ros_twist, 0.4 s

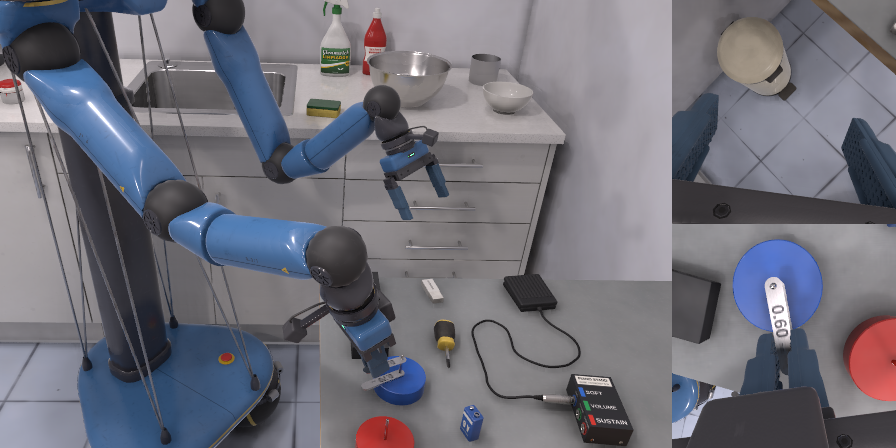R 742 -215 923, 16 28 -95, 87 -50 0, 12. L 612 227 946, 52 1 -85, -34 -92 -22, 94. Camera 1013 -788 1545, -44 73 -52, 84 54 4

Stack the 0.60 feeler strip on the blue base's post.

right_twist: {linear: {x: -0.001, y: 0.000, z: -0.051}, angular: {x: 0.00, y: 0.00, z: 0.00}}
right_gripper: {position: 0.000}
left_twist: {linear: {x: 0.000, y: 0.000, z: 0.000}, angular: {x: 0.00, y: 0.00, z: 0.00}}
left_gripper: {position: 0.094}
